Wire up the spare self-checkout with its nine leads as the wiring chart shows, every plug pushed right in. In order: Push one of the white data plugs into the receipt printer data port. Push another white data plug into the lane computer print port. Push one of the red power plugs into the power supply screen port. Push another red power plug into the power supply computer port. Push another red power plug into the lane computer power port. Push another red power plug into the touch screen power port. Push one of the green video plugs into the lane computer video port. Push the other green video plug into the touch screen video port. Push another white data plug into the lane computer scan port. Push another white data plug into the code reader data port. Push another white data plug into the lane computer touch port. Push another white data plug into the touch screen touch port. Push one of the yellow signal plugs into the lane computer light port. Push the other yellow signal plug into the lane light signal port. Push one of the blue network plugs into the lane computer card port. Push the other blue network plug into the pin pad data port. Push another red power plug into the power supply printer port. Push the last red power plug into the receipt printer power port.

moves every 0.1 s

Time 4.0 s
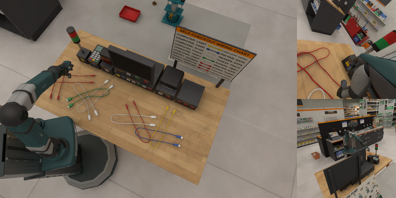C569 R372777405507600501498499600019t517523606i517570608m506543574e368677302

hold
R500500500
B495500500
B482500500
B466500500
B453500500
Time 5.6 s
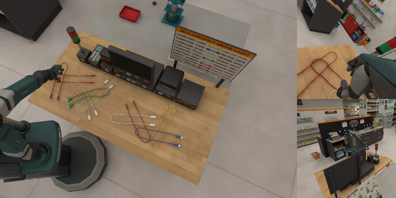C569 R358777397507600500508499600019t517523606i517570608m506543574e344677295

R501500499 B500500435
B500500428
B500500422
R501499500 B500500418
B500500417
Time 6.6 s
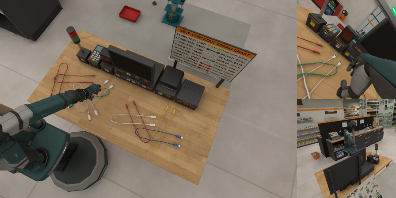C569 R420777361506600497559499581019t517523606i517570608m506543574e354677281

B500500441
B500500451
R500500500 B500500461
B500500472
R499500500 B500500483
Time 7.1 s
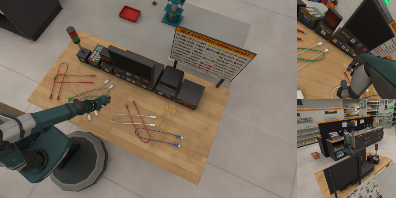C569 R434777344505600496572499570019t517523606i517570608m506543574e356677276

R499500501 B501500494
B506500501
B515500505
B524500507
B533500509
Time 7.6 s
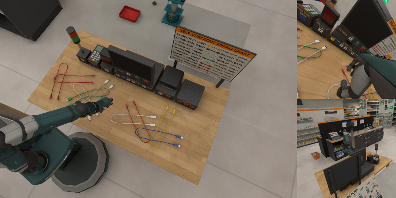C569 R438777341505600496572499570019t517523606i517570608m506543574e360677273

B541500511
B548501512
B555501514
B561501514
B566501515
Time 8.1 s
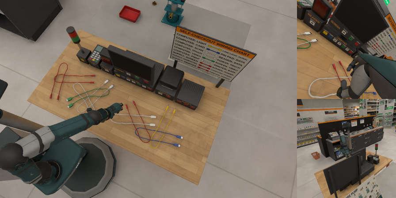C569 R456777331505600496569499573019t517523606i517570608m506543574e381677260

B569501516
B572501517
B574501518
B575501519
B574501518
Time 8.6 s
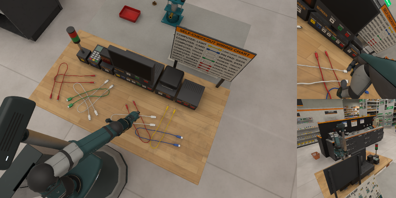C569 R482777318506600497564499577019t517523606i517570608m506543574e412677243

B571501517
B568501517
B565501516
B560501514
B553501512
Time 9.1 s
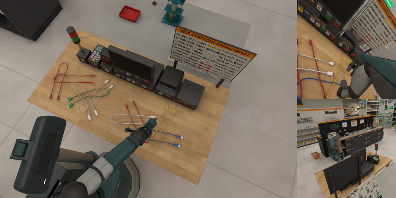C569 R508777308506600497559499581019t517523606i517570608m506543574e442677228

B546501511
B539501509
B531500506
B521500503
B512500503
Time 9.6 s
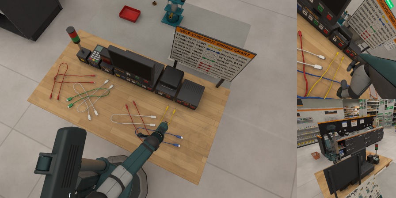C569 R522777302506600497557499582019t517523606i517570608m506543574e459677221

hold
hold
hold
hold
hold
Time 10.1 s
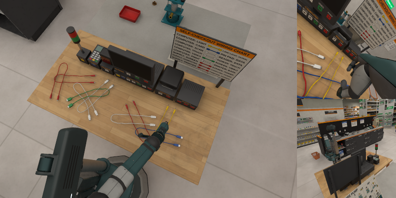C569 R523777302506600497557499582019t517523606i517570608m506543574e460677221

R498505506500497499500
R496511514499494498500
R493519524498490497500
R491525532498488496500
R489530538498486495500
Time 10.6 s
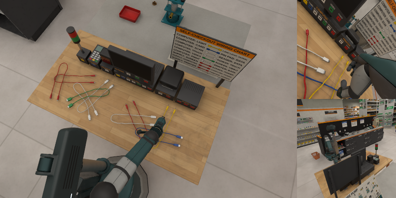C569 R520786313511599495544499590019t517523606i517570608m506543574e463680228

R488532540497485494500
R487530539498485494500
R488527535498487495500
R490521527499490496500
R493514519500494497500
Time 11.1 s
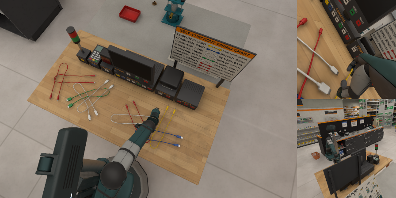C569 R516799330521598494523501597019t517523606i517571608m506543574e469689245

R496507510500497498500
hold
R499500500500500500500
R499499500
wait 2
R494504501500499500500
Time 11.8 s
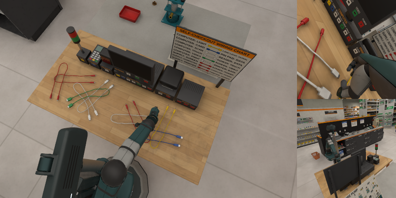C569 R515800331522597495521500598019t517523606i517571608m506543574e469690247

R488509502500498500500
R486512503500497500500
R488513502
R492515501
R496515500500499500500
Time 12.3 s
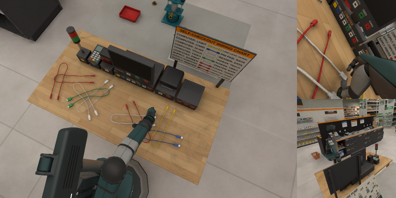C569 R510806332522598496518500598019t517523606i517571608m506543574e469692250

R499514501
R500512500
R499509499
hold
R499509500501500500500
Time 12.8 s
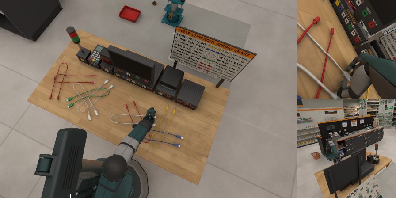C569 R510809333522597495517501598019t517523606i517571608m506543574e469693252

hold
Rt500505501i500495500
Rt500505500
Ri500495500
Ri501495500
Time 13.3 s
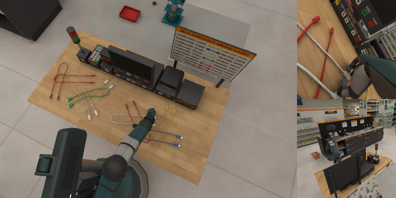C569 R510809332522597494518502598015t517525607i517566608m506543574e470694252

Rt500504500i501495500
R497508500i501495500
Rt500498500i500495500
Ri500496501
hold
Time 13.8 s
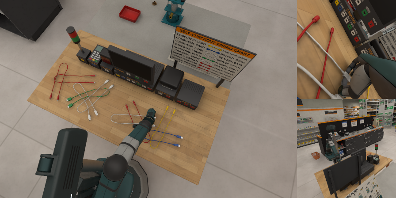C569 R510810333522597496518500598010t517526606i518560607m506543574e470694252

Ri500496501
hold
Ri500497501
Ri500497501
Ri500497501
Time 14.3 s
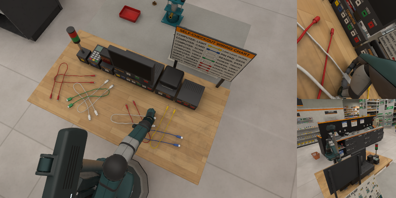C569 R509810333522597497518499598010t516525606i519556607m506543574e469694252

Ri500497501
Rt501503499i500499500
Rt501510497i501494497m500500498
Rt502516494i502488493m500500497
Rt502515494i503487492m500500497
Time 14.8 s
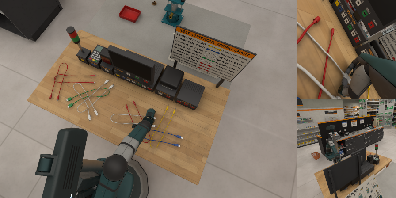C569 R509810333522597497518499598006t517529606i519556607m506543572e469694252

Rt502515493i503484491m500500497
Rm500500497
Rm500500497
hold
Rm500500497
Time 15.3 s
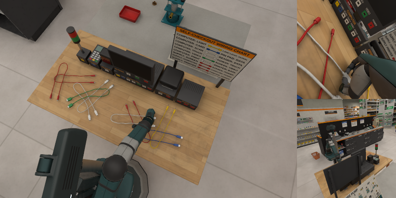C569 R509810333522597497517499598004t517531607i519557608m506543568e469693252

R502505500
R502497500
R502487499500500499500m500500497
R504472498502497496500t501511492
R505462496504494492500t500507494i503486492
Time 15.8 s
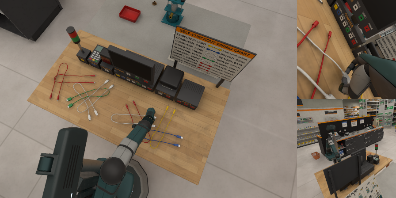C569 R510802333526597499515498599004t518531608i519557608m506544564e468691249

R507463496505492488500t499503496i502489494m500501498
R507469496505490485500
R508472495505490484500m500502499
R508472495506491483500m500501500
R507472495506491483500
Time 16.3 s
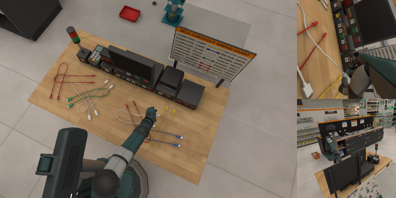C569 R515786331550586514496486599006t518530607i519557608m506545562e463683238

R507473496505492482500
R507473495505492482500
R508473495504493482500
R507473495504494482500
R507472496504494481500
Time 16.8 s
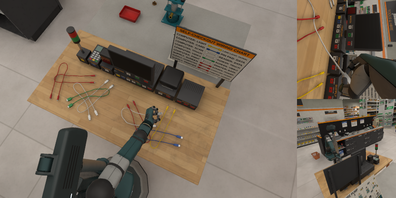C569 R519771329571564528478483596006t518530607i519557608m506545562e460679231

R508471495504495481500
R508469495504496481500
R508466495504497480500
R508462495504497480500
R508457495503498480500
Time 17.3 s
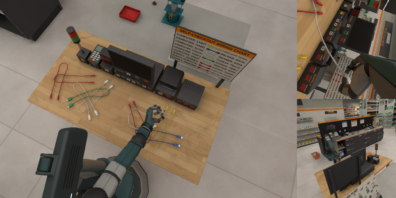C569 R523752327587534537466486593006t517530607i519557608m506545562e457677224

R508451495503499481500
R508447496503500483500
R507446496503500485500
R506445496502501487500
R505444496501501489500
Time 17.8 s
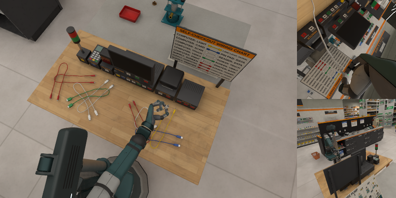C569 R527723326592507538462492592006t517530607i519557608m506545562e451674213

R505443497501501491500
R504443498501501493500
R504443498501501494500t499505496i502488492
R503443498501501494500t499507495i502486491
R503443498501501494500t500509494i503485490
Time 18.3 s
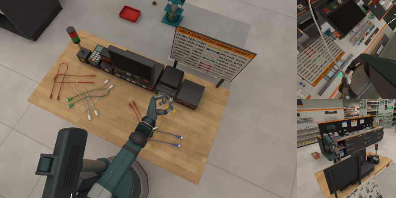C569 R529693324593496537463496593005t517531608i519557608m506545562e446673205

R503443498501501495500t500511493i503484489
R504443498501501495500t500512492i503482487
R503443498501501494500t500513492i504481487
R503444498501501494500
R503444498501501495500t500513491i504482487
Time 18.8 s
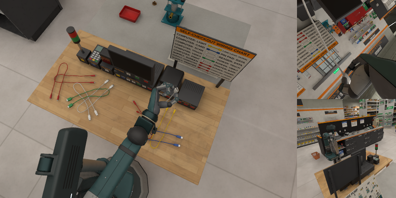C569 R531663323593486535465498593005t518531608i519557609m506545562e445673203

R503445498501501495500
R503449498501501495500
R502461498501501496500
R502474499501501497500
R501486500
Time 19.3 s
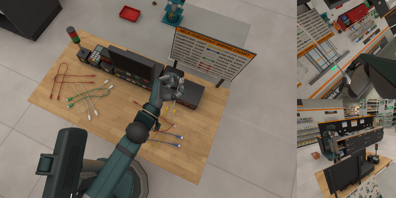C569 R532643323592480533466499594005t518531608i518557609m506545562e447673206

hold
hold
hold
hold
hold
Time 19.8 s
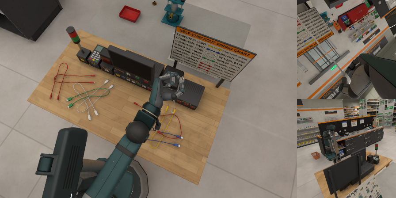C569 R532642323592480533466499594005t518531608i518557609m506545562e447673206

hold
hold
hold
hold
hold
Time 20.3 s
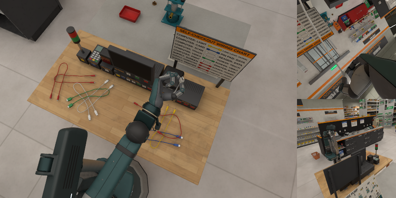C569 R532642323592480533466499594005t518531608i518557609m506545562e447673206

hold
Rt499513491
hold
hold
hold
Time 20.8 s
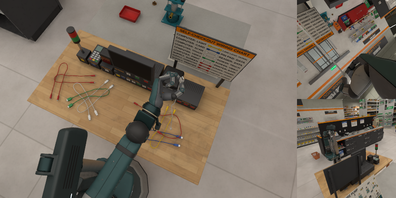C569 R532642323592480533466499594005t517531608i518557609m506545562e447673206

hold
hold
hold
hold
hold
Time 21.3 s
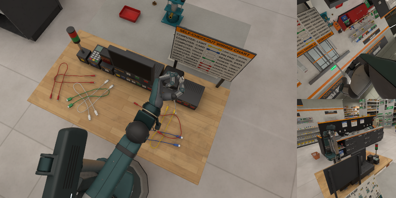C569 R532642323592480533466499594005t517531608i518557609m506545562e447673206

hold
hold
hold
hold
hold
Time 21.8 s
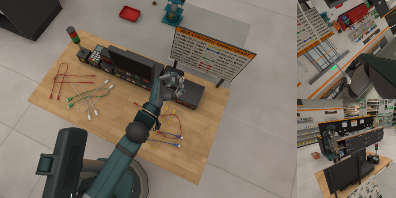C569 R532642323592480533466499594005t517531608i518557609m506545562e447673206

hold
hold
hold
hold
hold
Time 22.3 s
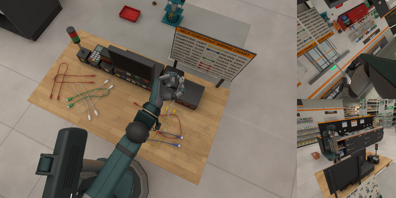C569 R532642323592480533466499594005t517531608i518557609m506545562e447673206

Rt498512492i504481486
hold
hold
hold
hold
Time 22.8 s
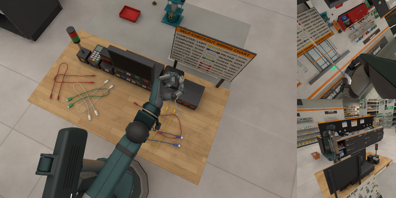C569 R532642323592480533466499594005t515531608i519557609m506545562e447673206

hold
hold
hold
hold
hold
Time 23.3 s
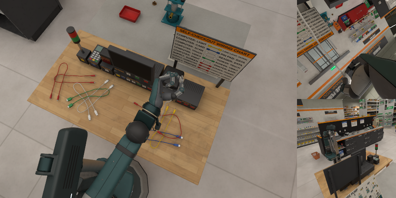C569 R532642323592480533466499594005t515531608i519557609m506545562e447673206

hold
hold
Rt502511493
hold
hold
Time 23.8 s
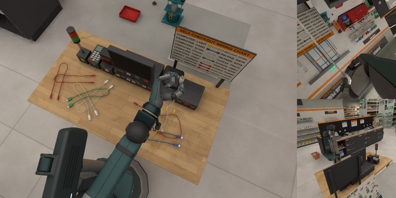C569 R532642323592480533466499594005t515532608i519557609m506545562e447673206

hold
hold
hold
hold
hold
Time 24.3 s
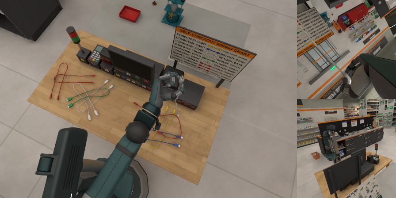C569 R532642323592480533466499594005t515531608i519557609m506545562e447673206

hold
hold
hold
hold
hold
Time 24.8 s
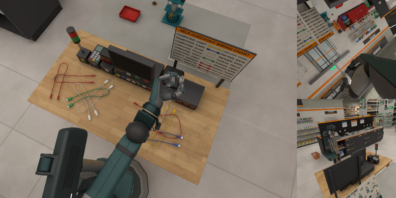C569 R532642323592480533466499594005t515531608i519557609m506545562e447673206

hold
hold
hold
hold
hold
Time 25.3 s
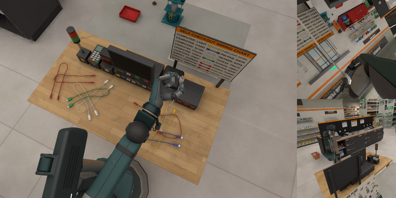C569 R532642323592480533466499594005t515531608i519557609m506545562e447673206

hold
hold
hold
hold
hold
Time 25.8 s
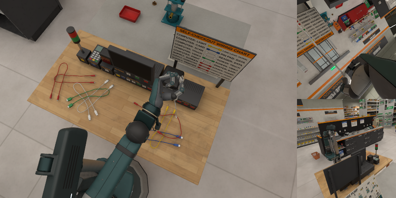C569 R532642323592480533466499594005t515531608i519557609m506545562e447673206

hold
hold
hold
hold
Rt503512492
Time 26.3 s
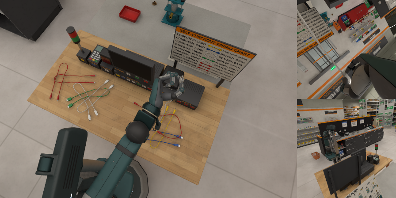C569 R532642323592480533466499594005t515531608i519557609m506545562e447673206

hold
hold
hold
hold
hold
